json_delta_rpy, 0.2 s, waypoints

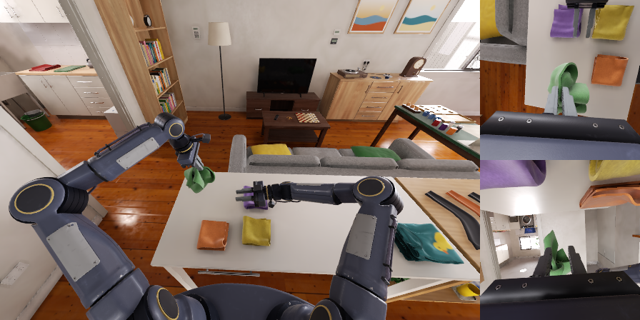R 505 36 977, -1 98 -21, -100 -1 -1, 29. L 526 195 1137, 21 -21 -96, -98 -3 -21, 7. Base. Camera 58 5 1595, 75 4 -66, 5 -100 0

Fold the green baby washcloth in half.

{"right": {"position": {"x": -0.4, "y": 9.5, "z": 9.2}, "rotation": {"roll": -0.1, "pitch": 0.0, "yaw": 0.0}}, "left": {"position": {"x": 0.5, "y": 0.0, "z": -0.5}, "rotation": {"roll": 0.0, "pitch": 0.1, "yaw": 0.0}, "grip": 0.07}, "base": {"forward": -0.2, "left": 0.3, "turn_left": 0.0}}
